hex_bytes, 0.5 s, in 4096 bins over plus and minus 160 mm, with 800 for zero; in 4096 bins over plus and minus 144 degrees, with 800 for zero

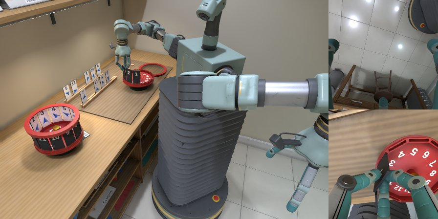R -229 593 1194, -2 100 1, 88 1 48, 5, tips 0 -13 148, 9 6 147, -6 5 147. L 329 419 295, 0 100 0, -43 0 90, 142, tips 0 82 147, 71 -41 147, -71 -41 147. Base. Camera 759, 2 61 79, 100 -3 0

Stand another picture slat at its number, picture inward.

86473A5758037FB83DB918007547FB8AC8698097358697F9800800800800800800000800800800800800800800800800800800800
